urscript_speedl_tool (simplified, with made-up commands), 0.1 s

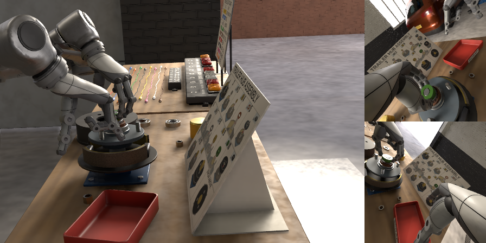R -189 293 829, 0 100 0, 87 0 50, 74, tips 9 -10 133, 16 112 134, 6 48 83, -11 44 78. L -188 316 1111, 0 100 0, -87 0 50, 35, tips 14 -25 134, 25 -76 135, 7 -76 135, -11 -46 60. Base. Camera 487, -1 30 95, 100 4 0

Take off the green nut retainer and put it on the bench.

right: speedl(in_tool([0.000, 0.000, 0.000, 0.00, 0.00, 0.00]), a=5)
right: rq_move(75)
right: set_thumb([-0.001, 0.013, 0.007])
right: set_index([0.001, -0.016, 0.004])
right: set_middle([-0.003, 0.000, -0.014])
right: set_ring([-0.001, 0.001, -0.021])
left: speedl(in_tool([0.000, 0.000, 0.000, 0.00, 0.00, 0.00]), a=5)
left: rq_move(206)
left: set_thumb([0.000, 0.000, 0.000])
left: set_index([0.000, 0.000, 0.000])
left: set_middle([0.000, 0.000, 0.000])
left: set_ring([0.000, 0.000, 0.000])
set_base([0.000, 0.000, 0.00])
